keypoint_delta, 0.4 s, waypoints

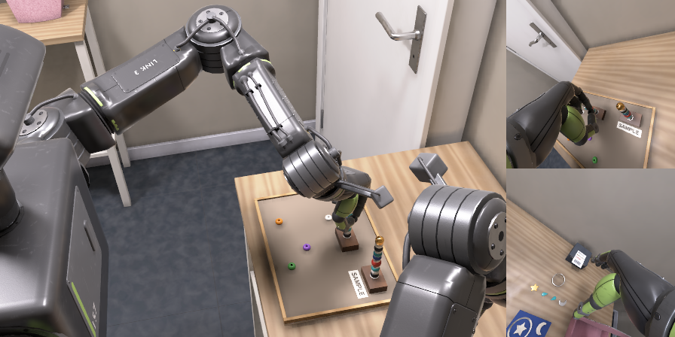R 250 549 337, 0 100 0, 99 0 17, 96, tips 15 -12 123, 21 106 124, 4 106 125, -13 107 122, -28 104 102. L 132 732 655, 5 100 -3, -55 0 -83, 2, tips 18 -34 106, 18 -57 108, 7 -45 64, -10 -42 58, -22 -42 52. Base. Camera 853, -4 67 74, 100 5 0

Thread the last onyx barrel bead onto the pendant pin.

R500500501499499500499499500 L501477545497500504499500490t499498499i501505498m500500500r500500500l500500500 B500500500
